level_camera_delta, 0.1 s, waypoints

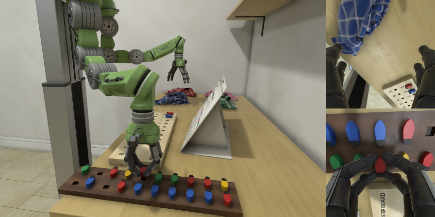R -52 329 524, 0 100 0, -99 0 17, 4, tips 18 -11 146, 18 10 146, -18 10 146, -18 -12 146. L 107 190 1431, 0 100 0, 73 0 -68, 126, tips 18 74 147, 18 -74 147, -18 -74 147, -18 74 147. Base. Camera 379, 0 27 96, 100 -1 0

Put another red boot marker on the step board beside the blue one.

R500486501499500500496t499510496i500486494m500485494r500515493 L500500500500501501500 B500500500
